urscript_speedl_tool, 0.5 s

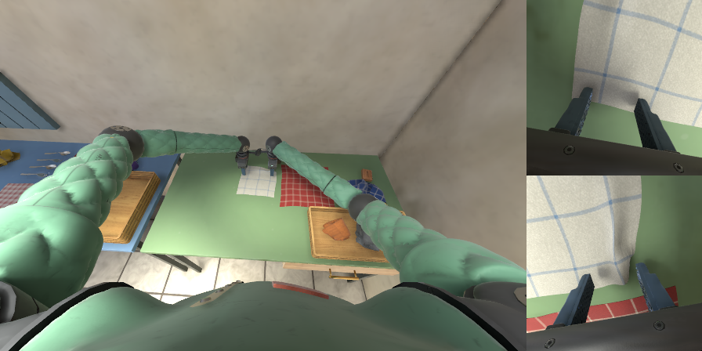R 56 829 673, 0 100 0, 11 0 99, 53. L -113 842 688, 0 100 -1, -11 -1 -99, 53. Base. Head 0 52. Camera 1667, 0 80 61, 100 0 0

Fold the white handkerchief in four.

speedl(in_tool([-0.010, -0.107, 0.010, -0.02, 0.02, 0.00]), a=5) # right
rq_move(125) # right
speedl(in_tool([0.004, 0.098, 0.002, 0.00, -0.01, 0.01]), a=5) # left
rq_move(125) # left
set_base([0.000, 0.000, 0.000])
set_head([0.00, 0.00])
